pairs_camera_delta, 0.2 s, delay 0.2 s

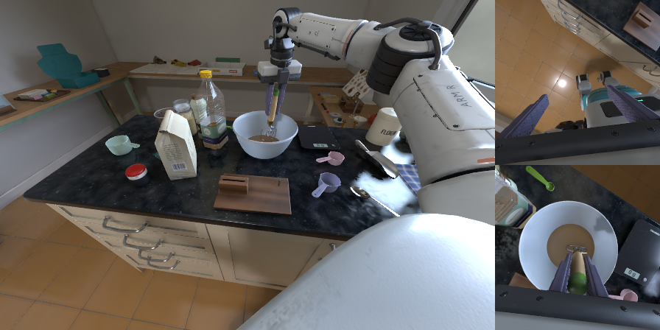R 95 -207 633, -3 64 76, 97 -17 19, 25. L -243 43 8, 0 74 67, 85 -35 39, 128. Base. Head -32 42. Camera 1349, 0 -74 -67

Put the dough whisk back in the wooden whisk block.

R: position x=-20 y=-53 z=-44 rotation rx=-0.2 ry=+0.0 rz=-0.1 grip=-25 | L: position x=-1 y=+0 z=+0 | base forward=+0 left=+0 turn_left=+0.0 | head pan=+0.2 tilt=+0.0
